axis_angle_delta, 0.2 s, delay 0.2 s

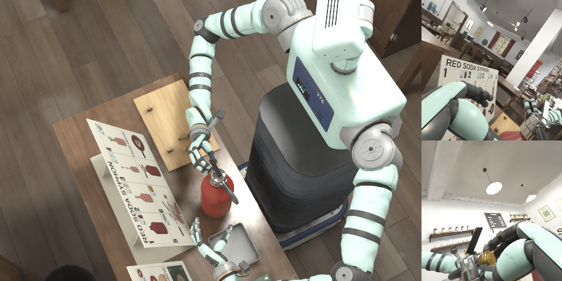R 393 15 258, -12 99 0, 82 10 57, 14, tips 11 26 104, 19 53 105, 3 51 104. L 463 167 258, -59 -79 -17, -80 60 0, 78, tips 12 6 104, 18 -85 105, 3 -84 106. Base. Camera 661 491 1677, -19 -35 -91, -90 44 2

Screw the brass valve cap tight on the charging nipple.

right position: -0.1 0.0 0.1; rotation: -0.13 0.99 0.01 33.1; gripper: 0.0; thumb: 0.6 2.1 -0.8; index: -0.1 -1.3 -0.5; middle: 0.1 -0.4 -0.1
left position: 0.0 0.0 0.0; gripper: 7.8; thumb: 0.0 0.0 0.0; index: 0.0 0.1 0.0; middle: 0.0 0.0 0.0
base: 0.0 0.0 0.0
